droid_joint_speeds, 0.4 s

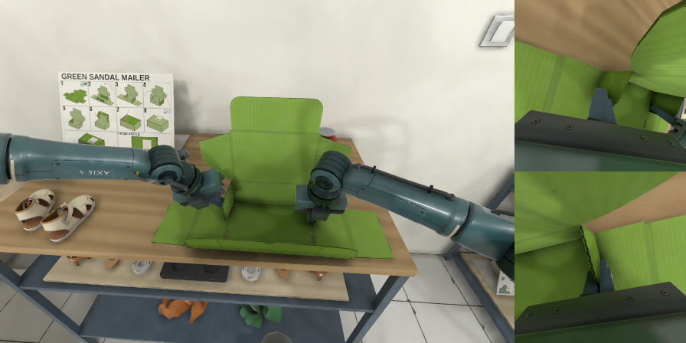R joints 67 28 -77 90 55 -83 61, 539 -108 23, 29 0 -96, -1 -100 0, 3. L joints 97 42 -118 99 -101 35 -108, 546 136 55, 40 -36 -84, 6 -91 41, 0. Torso joints 355. Base. Head 4 38. Camera 113 7 496, 79 6 -61, 7 -100 0

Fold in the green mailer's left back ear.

[0.00, 0.00, 0.00, 0.00, 0.00, 0.00, 0.00, 1.00, 0.11, -0.52, -0.10, 0.01, -0.55, 0.46, 0.57, 1.00, 0.001, 0.000, 0.000, 0.000, 0.00, 0.00]
